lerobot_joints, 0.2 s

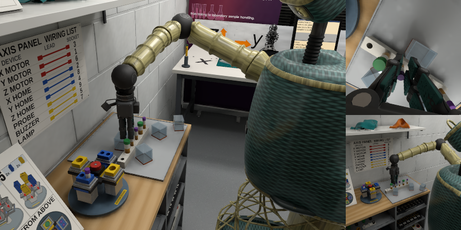R joints 110 20 74 107 -74 -76 65, 642 95 92, 0 0 -100, 29 -96 0, 14. Torso joints 492. Camera 276 907 653, 20 -86 -48, -97 -24 3
{"j1.pos": 110.3, "j2.pos": 19.9, "j3.pos": 74.1, "j4.pos": 106.6, "j5.pos": -73.7, "j6.pos": -76.5, "j7.pos": 65.4, "grip.pos": 12, "t1.pos": 492.3}

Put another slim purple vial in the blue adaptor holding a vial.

{"j1.pos": 111.5, "j2.pos": 19.9, "j3.pos": 74.5, "j4.pos": 106.4, "j5.pos": -72.4, "j6.pos": -77.1, "j7.pos": 65.1, "grip.pos": 8, "t1.pos": 492.3}
